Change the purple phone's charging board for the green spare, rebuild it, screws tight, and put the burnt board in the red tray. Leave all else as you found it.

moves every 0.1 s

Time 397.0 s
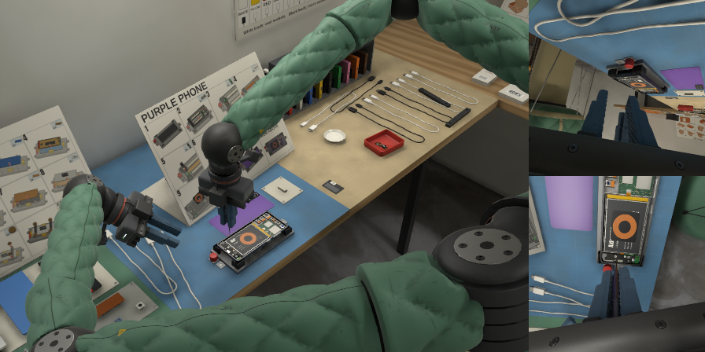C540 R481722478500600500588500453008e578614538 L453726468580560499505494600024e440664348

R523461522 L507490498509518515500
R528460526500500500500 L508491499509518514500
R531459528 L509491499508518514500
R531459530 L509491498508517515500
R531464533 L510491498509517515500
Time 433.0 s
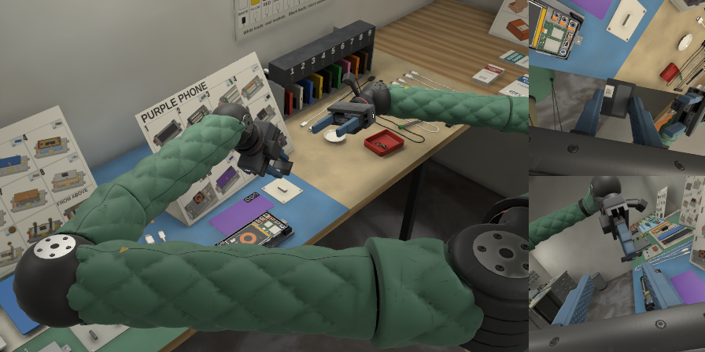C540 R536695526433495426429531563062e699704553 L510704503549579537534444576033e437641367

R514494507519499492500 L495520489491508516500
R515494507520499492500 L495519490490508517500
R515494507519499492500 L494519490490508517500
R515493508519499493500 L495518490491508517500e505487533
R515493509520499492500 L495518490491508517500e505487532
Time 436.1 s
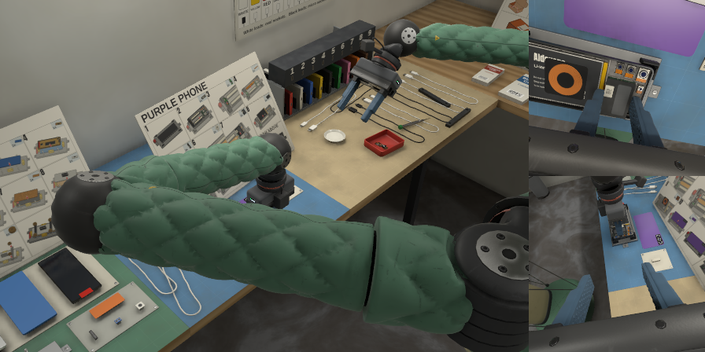C540 R552690535444564448431500573062e709668564 L504742494500600500572500569033e441638394

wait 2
L500499498
L501500498
L501501498
hold
L500500499
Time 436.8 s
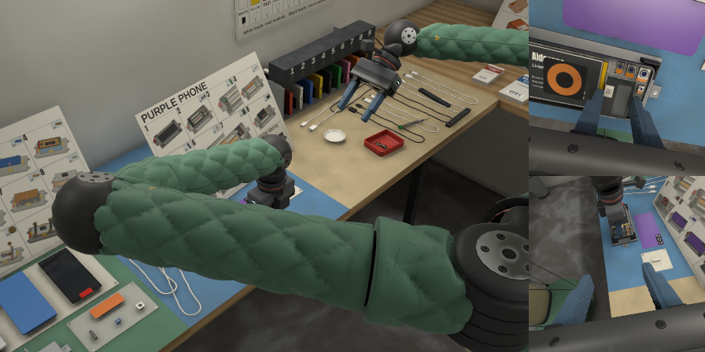C540 R552690535444564447431500573062e709668564 L504742493500600500572500569033e441638395

L500500499
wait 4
L499500498
hold
hold
hold
L500500499500500500505
hold
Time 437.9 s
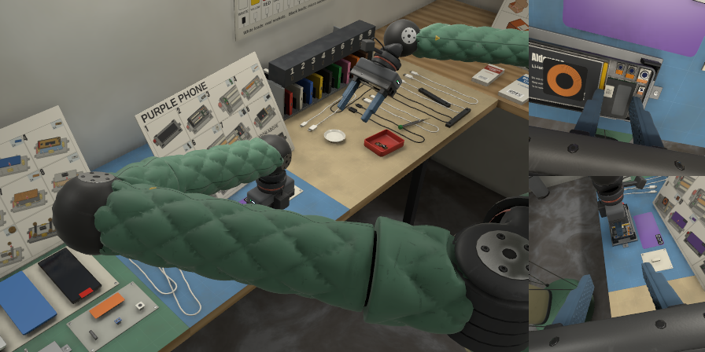C540 R552690535444564448431500573062e709668564 L504743493500600500572500569033e441639395

hold
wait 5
L500499498
L500497498
L500493498
L500488499
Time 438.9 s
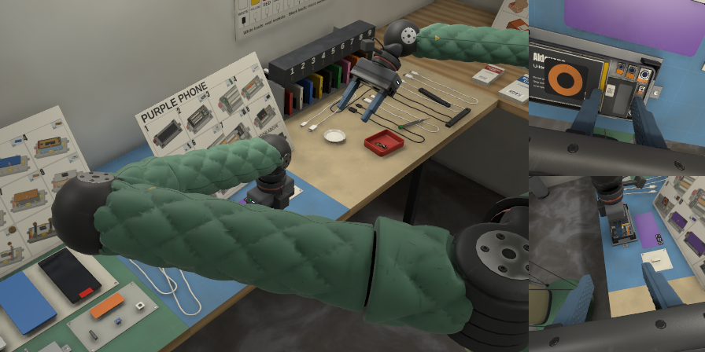C540 R552690535444564447431500573062e708668564 L504742493500600500572500569038e441638394

L500488499
L500492499
hold
hold
L500501499500500500462
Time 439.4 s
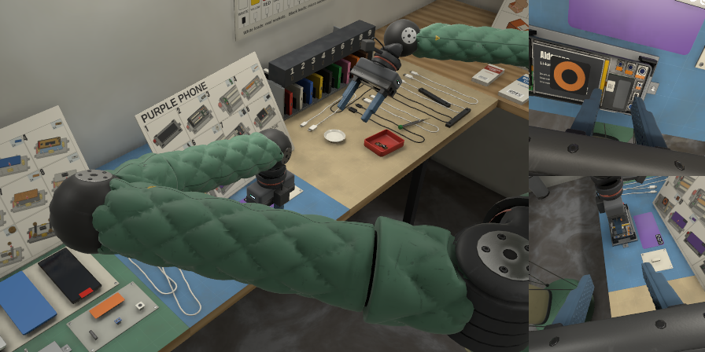C540 R552690535444564448431500573062e709668564 L504739493500600500572500569038e441637394

L500502499
L500502499
L500502498
L501503498
L500503499e502503507
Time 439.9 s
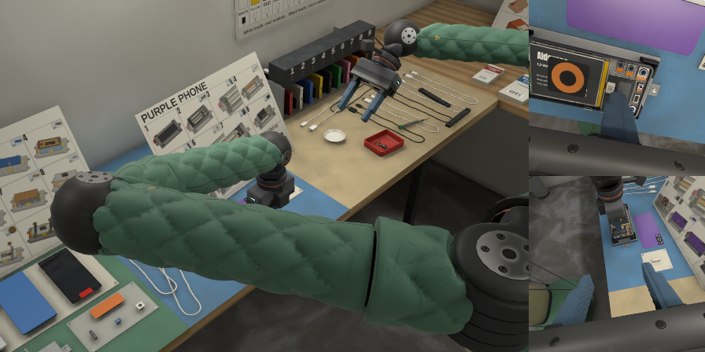C540 R552690535444564448431500573062e709668564 L504741493500600500572500569000e441638394

L500503499e502503507
L500503499e501502505
L500503498e501506504
L500502499e501504505
L500502498
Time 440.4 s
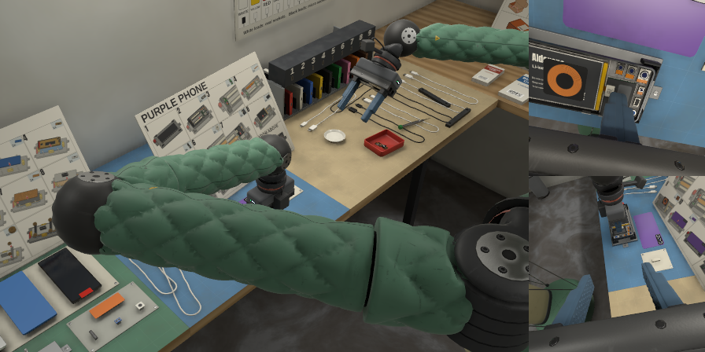C540 R552690535444564447431500573062e709668564 L504743493500600500572500569000e441638395

L500502498
L500502498
hold
hold
L500497498
L500491498500500500526
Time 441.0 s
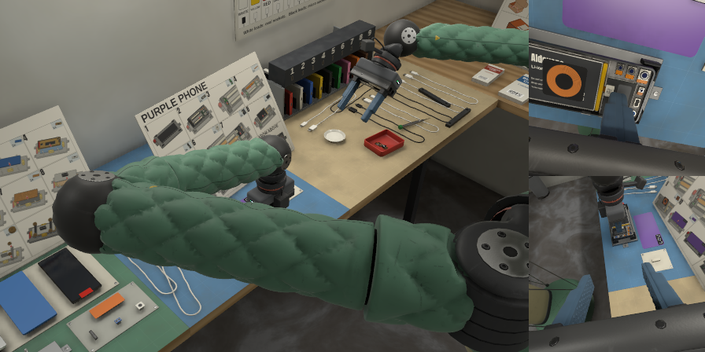C540 R552690535444564448431500573062e709667564 L504743493500600500572500569000e441638395

L500482500
R500498498 L499476503500503500500
L496481508500514500500
L494490513500526500500e504494514
L492498518500535500500
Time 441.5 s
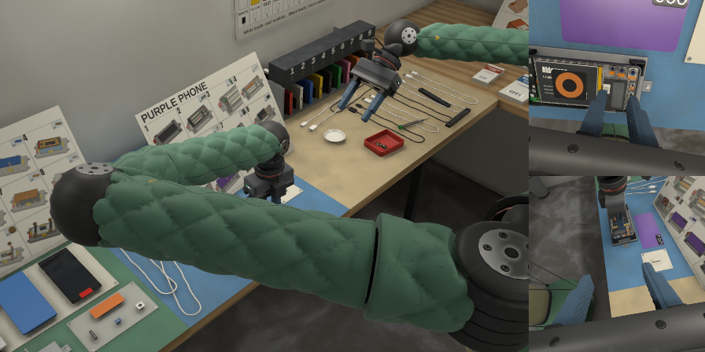C540 R552690535444564448431499573062e709667564 L502735497500600500584500554026e442634396

L490500521500537500500
L490501521500537500500
L489500522501539500500e506502519
L490500521501538500500e507502521
L490500522500538500500e507505521
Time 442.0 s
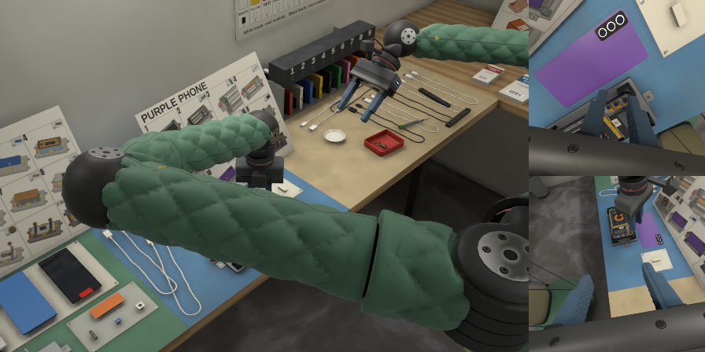C540 R552690535444564447431500572062e708668564 L497736509500600500599500489026e444634403

L491500522500538500500e507505521
L490502521501537500500e507506520
L490501521501534501500
L490504519501530501500
L491508519500519500500
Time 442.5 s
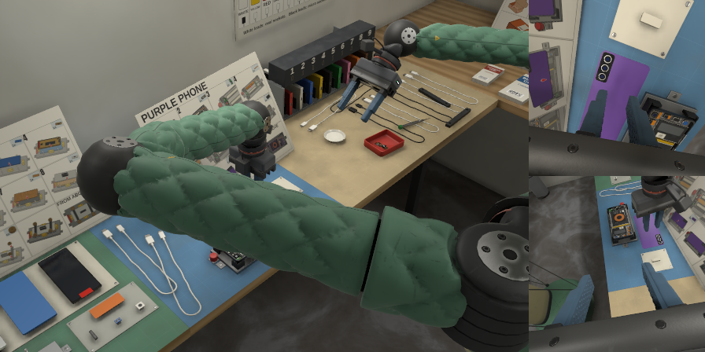C540 R552690535444564447431500573062e708668564 L492737520500600500574500433026e447635411

L492511519
L495508512
hold
hold
hold
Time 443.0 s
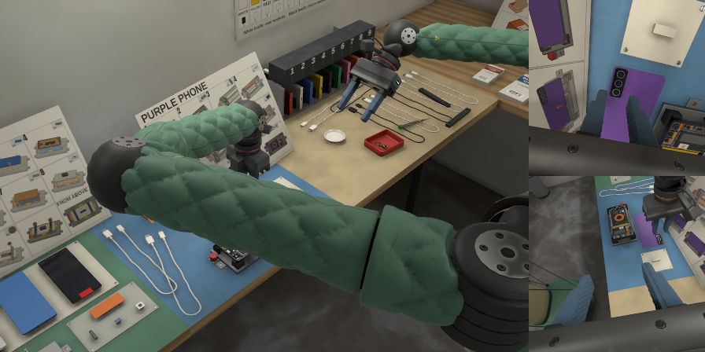C540 R552690536444564447431500572062e708668564 L490741526500600500569499428026e448638415

hold
L500508500
L501516500501500500500e504513509
L501517499e504512509
L500510499
